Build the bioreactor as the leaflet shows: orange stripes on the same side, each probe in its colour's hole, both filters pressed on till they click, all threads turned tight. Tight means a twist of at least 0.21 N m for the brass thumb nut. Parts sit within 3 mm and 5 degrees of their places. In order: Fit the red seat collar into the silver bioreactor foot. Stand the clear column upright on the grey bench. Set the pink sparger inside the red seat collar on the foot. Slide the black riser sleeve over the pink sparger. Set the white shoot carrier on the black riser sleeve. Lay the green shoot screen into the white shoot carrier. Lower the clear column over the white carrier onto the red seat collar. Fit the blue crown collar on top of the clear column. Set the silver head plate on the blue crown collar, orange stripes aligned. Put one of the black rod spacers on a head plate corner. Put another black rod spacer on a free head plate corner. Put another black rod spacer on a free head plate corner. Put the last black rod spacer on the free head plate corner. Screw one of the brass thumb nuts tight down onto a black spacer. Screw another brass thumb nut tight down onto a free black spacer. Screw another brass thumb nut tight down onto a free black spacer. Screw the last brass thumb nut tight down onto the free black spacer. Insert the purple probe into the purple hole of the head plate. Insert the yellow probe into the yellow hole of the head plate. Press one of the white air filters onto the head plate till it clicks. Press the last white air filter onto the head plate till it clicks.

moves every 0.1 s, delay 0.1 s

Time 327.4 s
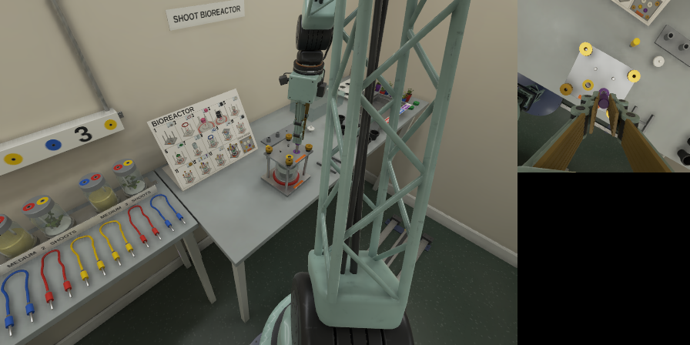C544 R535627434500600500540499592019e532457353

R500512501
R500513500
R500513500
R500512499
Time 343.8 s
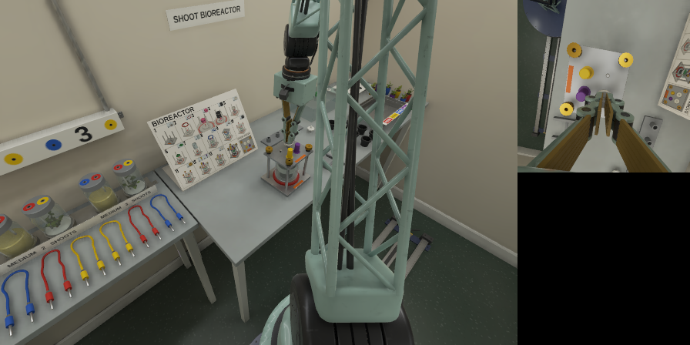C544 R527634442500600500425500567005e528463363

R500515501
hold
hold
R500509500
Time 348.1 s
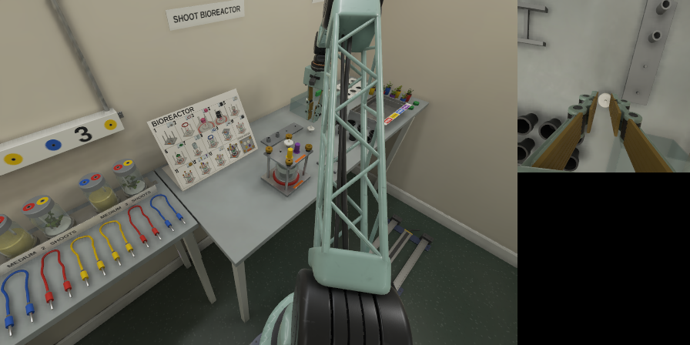C544 R566659522500600498426501568025e550521417

R503513508
R501506503
hold
hold
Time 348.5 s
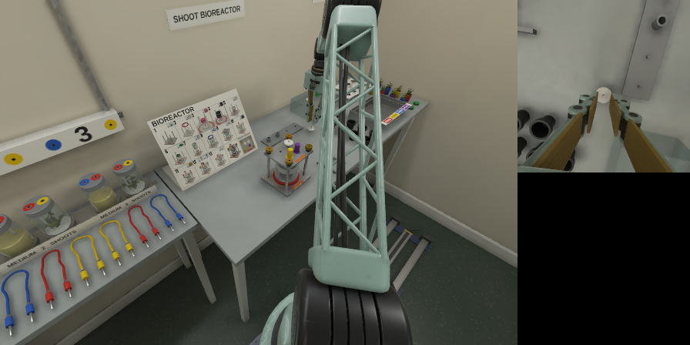C544 R568664525500600500426500568025e551528420

hold
R500507500
R500513500
R500516500
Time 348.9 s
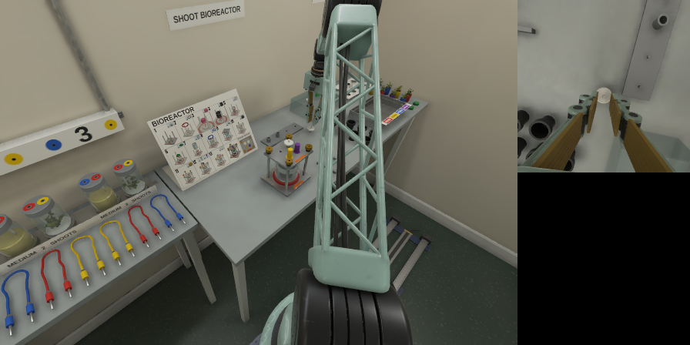C544 R568666525500600500426500568025e551527420

R500512500
R500510500
R500510500
R500506500
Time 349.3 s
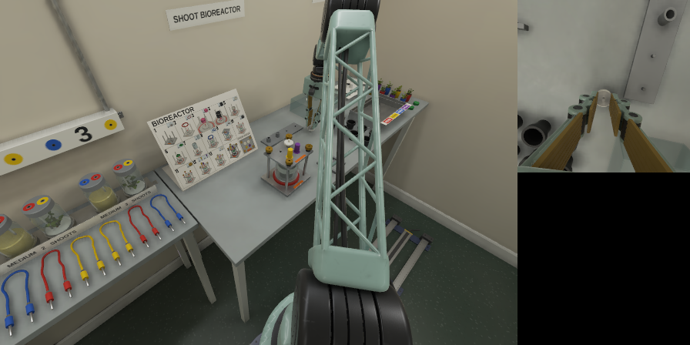C544 R567671525500600500426500568025e551530421

hold
hold
R500500500500501500475
R500500500
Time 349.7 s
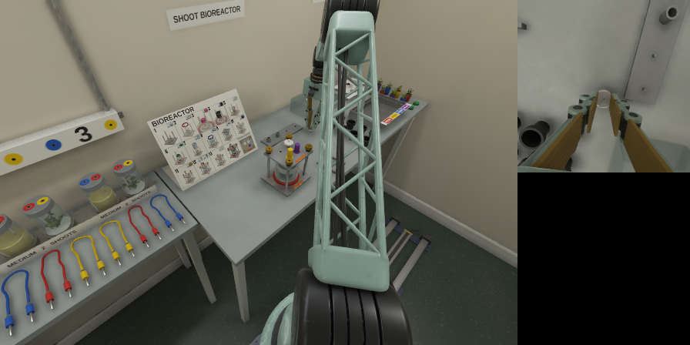C544 R568672525500600501426500568025e552531422

hold
hold
hold
hold
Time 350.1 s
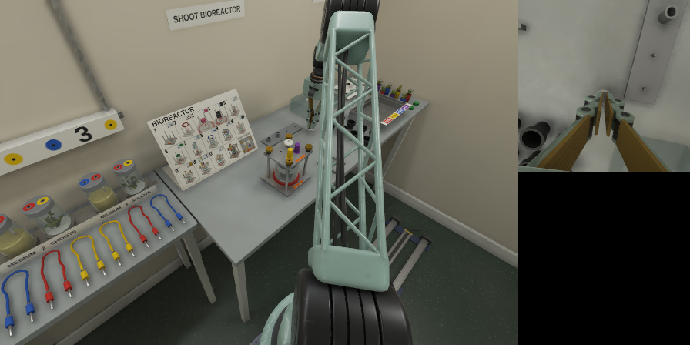C544 R568672525500600500427500568005e552531422

hold
hold
R499490499
R498479495
R493468486
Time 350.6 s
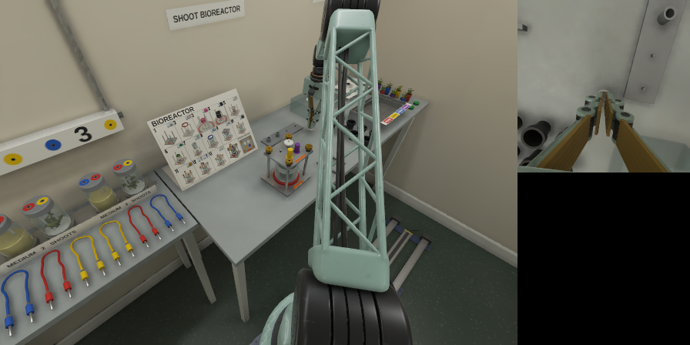C544 R567669524500600501427500568005e551530421

R487464476
R482463468
R480465465498499501500
R479469462
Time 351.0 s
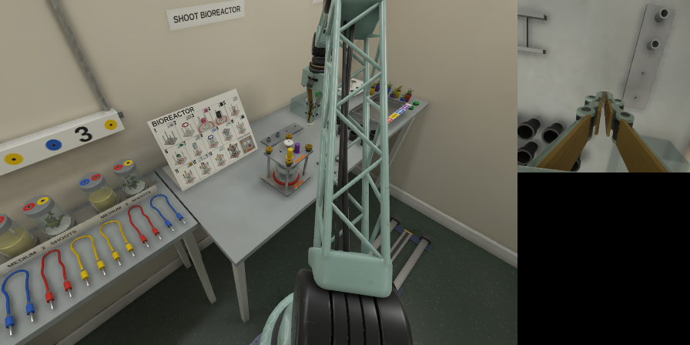C544 R562654514501600503427499568005e548513412

R479470461
R479471460
R478473460
R478474459
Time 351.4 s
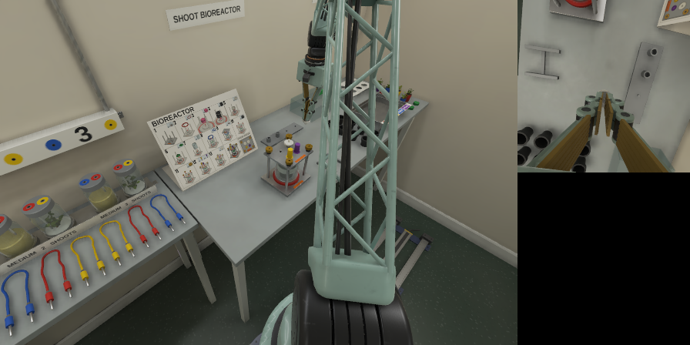C544 R553642497500600502426498568005e543494399

R477475458
R477476458
R477478457
R477479457498499500500
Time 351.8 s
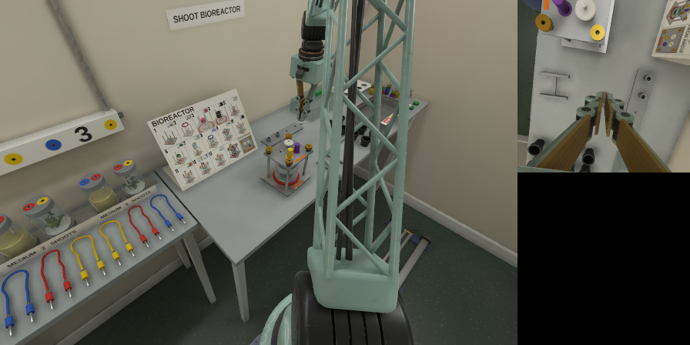C544 R543631479500600502426498568005e537479384

R477480457
R475481456
R475484456497500501500
R476486455
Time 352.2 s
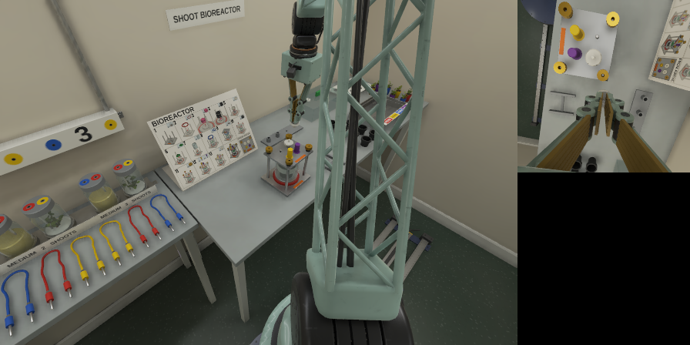C544 R533623460501600503426499567005e531466367

R476489455
R476495456
R477503459
R483512469
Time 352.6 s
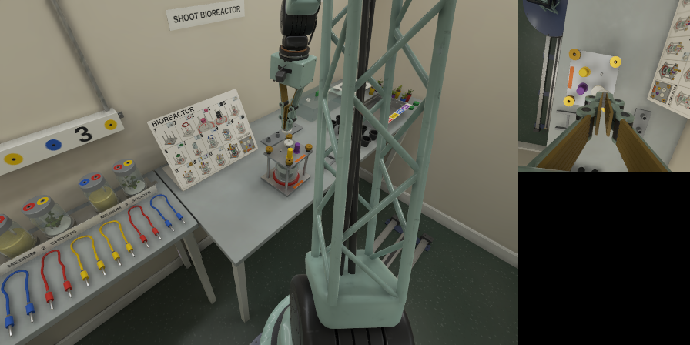C544 R523619441501600502426499567005e527457353

R489519481
R495520492
R499517498
R500509500
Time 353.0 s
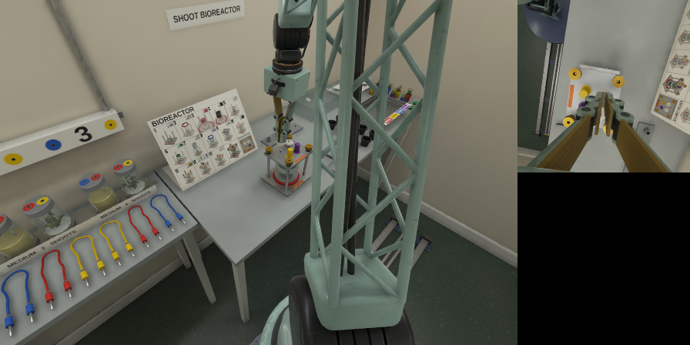C544 R519627433500600500426500567005e524456351

hold
hold
hold
R500504500
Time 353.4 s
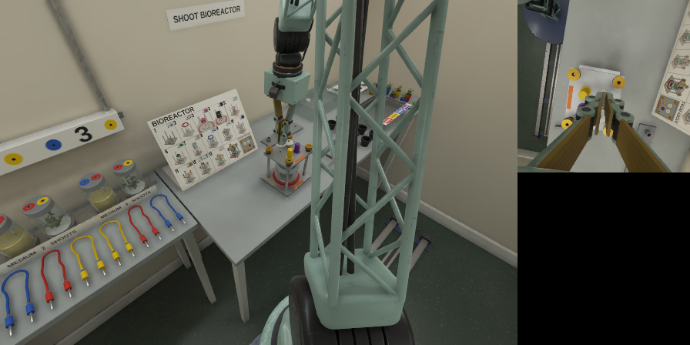C544 R519628434500600500426500567005e524457353

R500508500
R500510500500499500500
R500508500
R500507500
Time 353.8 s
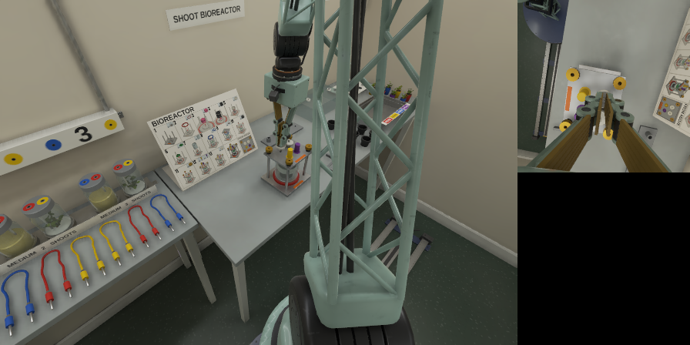C544 R519631433500600500425500566005e524458355

R500508500
R500510500
R500510500
R500512500
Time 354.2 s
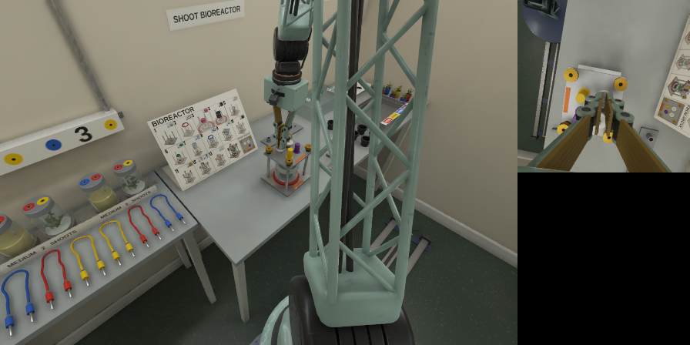C544 R519634434500600501425500566005e524459357

R500514501
R500515501
hold
R500509500
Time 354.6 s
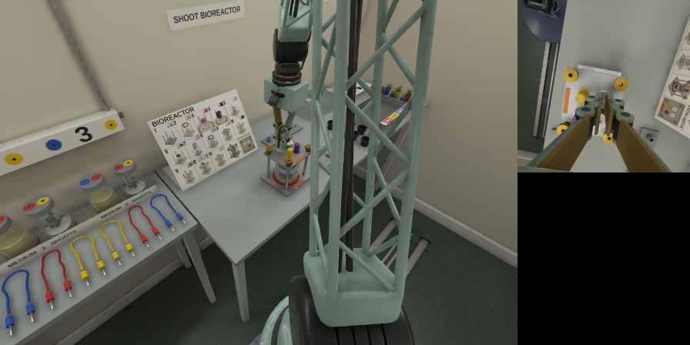C544 R519635434500600500425500566005e524460358

R500505500
R500503500
R500501501
R500500501
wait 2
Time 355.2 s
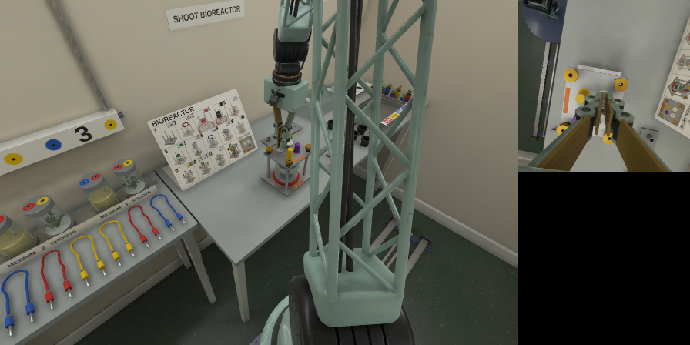C544 R519635433500600500425500566005e524460358

R500499500
hold
hold
R500498501500500500513
hold
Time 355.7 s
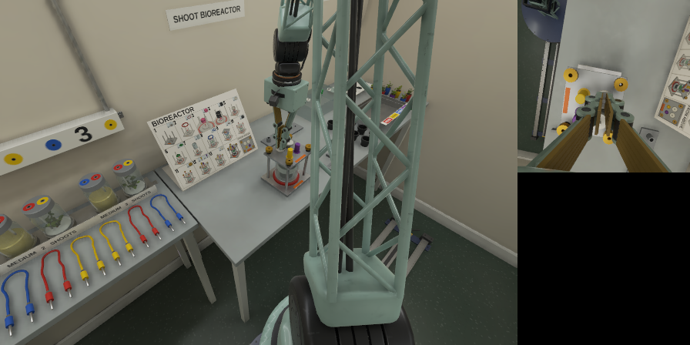C544 R519635433500600500425500566005e524460357

hold
hold
R500496499
R500487499
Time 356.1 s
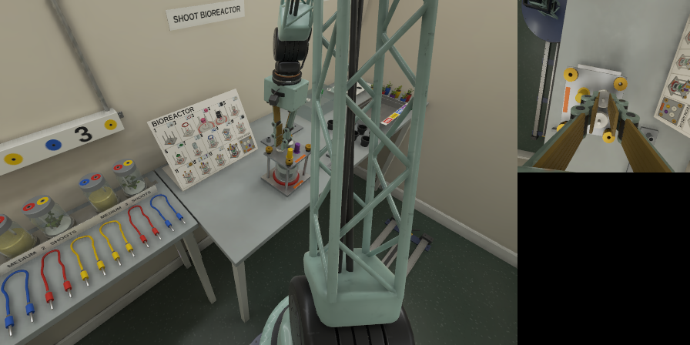C544 R519634434500600500425500566019e524460357

R500474499500500500503
R500462498
R500456492500500500515
R501455485
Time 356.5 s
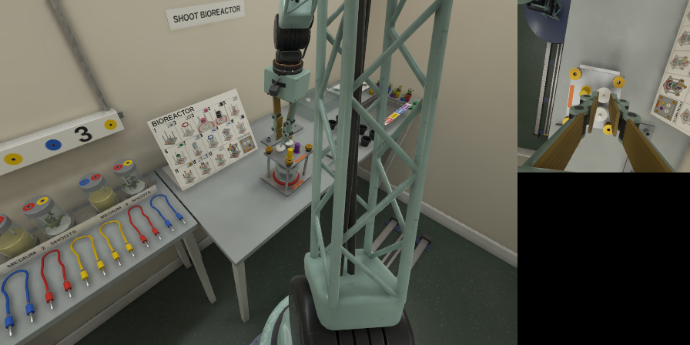C544 R519624433500600501425499566022e524455349

R501461479499500500522
R501469478
R500479481499500500514
R501486485
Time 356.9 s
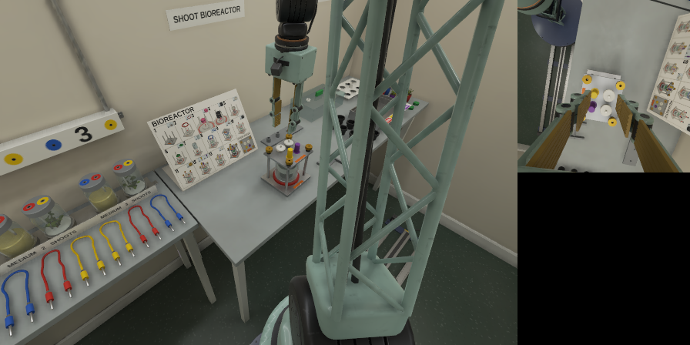C544 R519607425500600501425499566053e526448333

R501492491
R500497497
hold
hold
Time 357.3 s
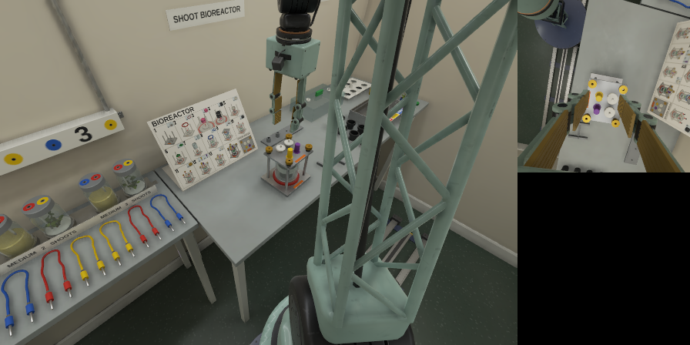C544 R519603421500600501425499566060e526446327

hold
hold
hold
hold
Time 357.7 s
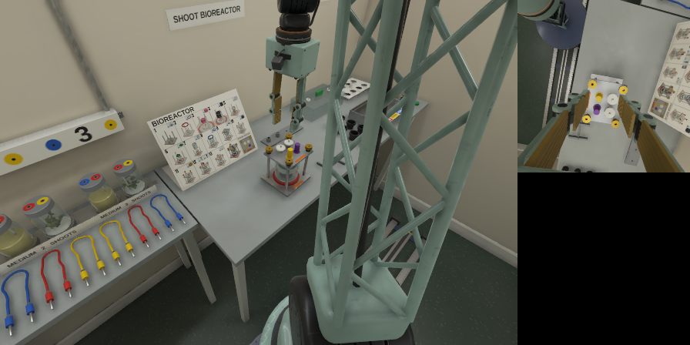C544 R519603421500600501425500566060e526446327

hold
hold
hold
hold
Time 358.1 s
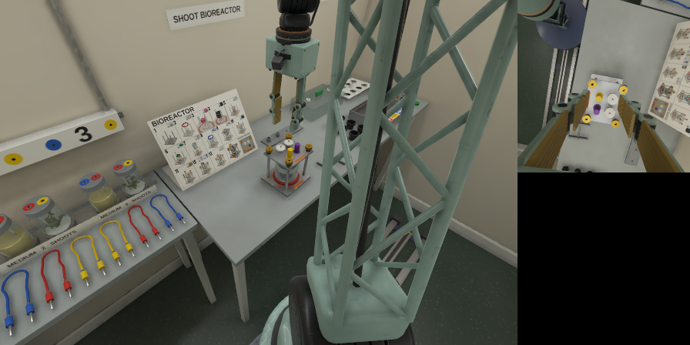C544 R519603421500600500425500566060e526446327

hold
hold
hold
hold
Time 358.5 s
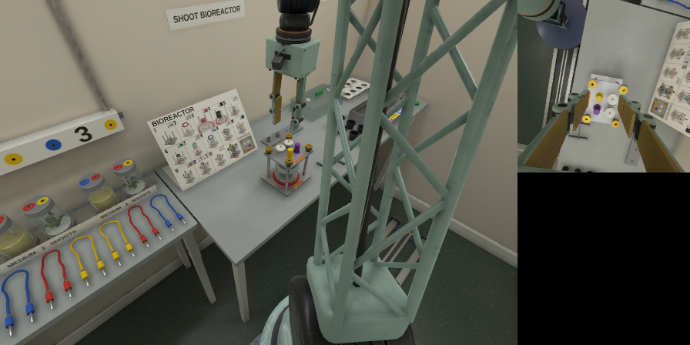C544 R519603421500600500425500566060e526446327

done
